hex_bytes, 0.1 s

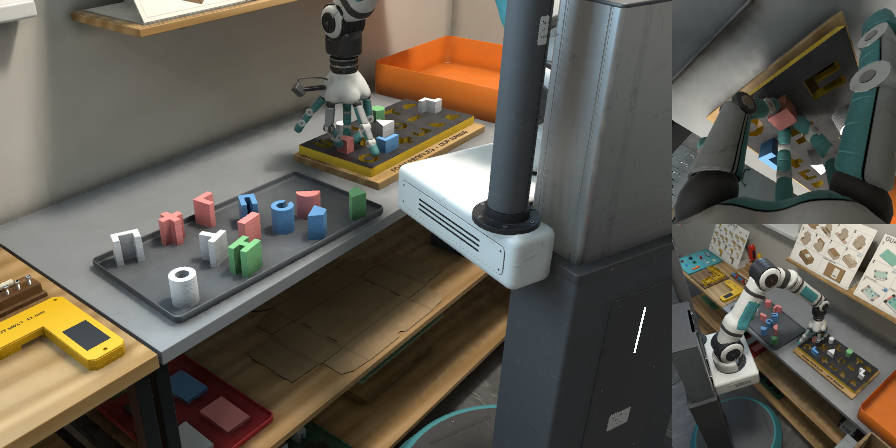R 12 563 1407, 1 100 1, 65 -1 76, 25, tips 0 -21 147, 106 -35 135, 11 17 146, -12 17 147, -105 -34 137. Base. Camera 1410, -1 48 88, 100 2 0

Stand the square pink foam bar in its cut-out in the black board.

800800800800800800D45800800800800800800800800800800800800800800800800800800
